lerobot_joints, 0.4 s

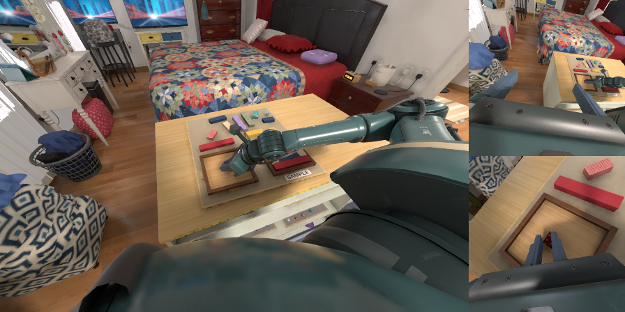R joints 71 72 -94 132 -138 44 44, 426 -191 841, 56 36 -74, 55 -84 0, 18. L joints 32 77 63 143 -59 105 42, 223 295 1209, 85 -29 -45, -33 -94 -1, 110. Torso joints 330. Base. Head -30 46. Camera 99 -40 1259, 60 -35 -72, -50 -87 0
{"right_j1.pos": 70.5, "right_j2.pos": 71.9, "right_j3.pos": -93.6, "right_j4.pos": 132.2, "right_j5.pos": -138.1, "right_j6.pos": 43.6, "right_j7.pos": 44.2, "right_grip.pos": 17, "left_j1.pos": 31.8, "left_j2.pos": 76.7, "left_j3.pos": 62.6, "left_j4.pos": 142.5, "left_j5.pos": -59.4, "left_j6.pos": 105.1, "left_j7.pos": 42.4, "left_grip.pos": 100, "t1.pos": 329.7, "forward.pos": 0.0, "left.pos": 0.0, "turn_left.pos": 0.0, "pan.pos": -29.9, "tilt.pos": 45.9}

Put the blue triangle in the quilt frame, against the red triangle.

{"right_j1.pos": 70.3, "right_j2.pos": 71.8, "right_j3.pos": -93.7, "right_j4.pos": 132.1, "right_j5.pos": -138.4, "right_j6.pos": 43.5, "right_j7.pos": 44.3, "right_grip.pos": 27, "left_j1.pos": 31.8, "left_j2.pos": 76.7, "left_j3.pos": 62.6, "left_j4.pos": 142.5, "left_j5.pos": -59.4, "left_j6.pos": 105.1, "left_j7.pos": 42.4, "left_grip.pos": 100, "t1.pos": 329.7, "forward.pos": -0.1, "left.pos": -0.1, "turn_left.pos": 0.0, "pan.pos": -29.8, "tilt.pos": 45.8}
